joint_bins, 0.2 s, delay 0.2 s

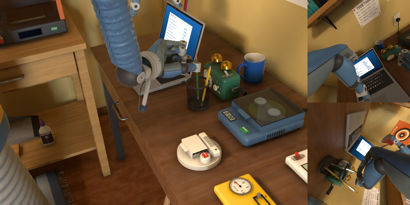R joints 107 3 14 97 -31 62 -91, 842 -76 156, 97 -7 -24, 6 100 -4, 0, tips 30 64 176, 33 88 178, 11 71 105, -19 68 93. L joints 136 -8 1 94 5 -5 3, 809 198 281, 0 0 -100, -100 0 0, 154, tips 26 17 196, 37 -167 198, 7 -168 200, -22 -169 194. Torso joints 298. Camera 355 -1040 732, 26 79 -56, 93 -37 -9

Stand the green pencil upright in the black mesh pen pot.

128 128 128 128 128 128 128 0 128 128 128 128 128 128 128 128 128 128 128 128 128 128 128 128 128 128 128 255 128 128 128 128 128 128 128 128 128 128 128 128 128
